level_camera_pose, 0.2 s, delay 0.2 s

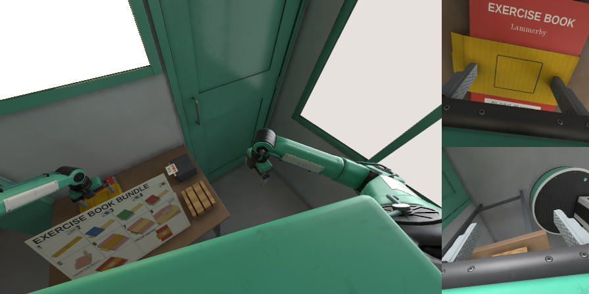R 151 608 351, 0 100 0, 41 0 -91, 110. L -608 751 292, -4 100 -3, 77 5 63, 110. Base. Head -15 50. Camera 787, 0 77 64, 100 0 0
R538652338500600500541500409110 L348688323496600497577505563110 B500500500 E500500

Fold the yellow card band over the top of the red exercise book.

R538652338500600500541499409110 L348690322497600497577504563110
